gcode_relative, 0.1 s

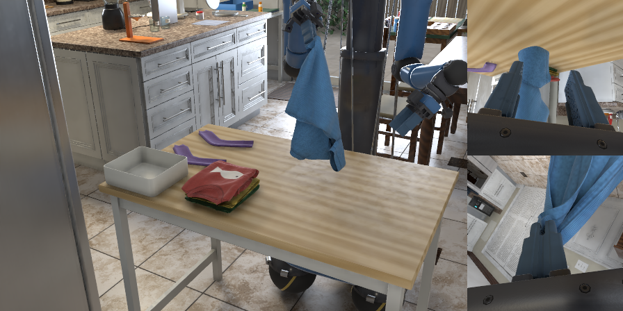R 491 -9 1232, 75 40 -53, -66 43 -61, 3. L 398 243 969, 41 -58 -71, 85 52 7, 49. Base. Camera 1814 457 1505, -80 -44 -41, -47 88 -3

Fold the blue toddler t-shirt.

T1 G91 G1 X0.7 Y-1.1 Z2.4 A2.7 B1.6 C-1.9 S0.0
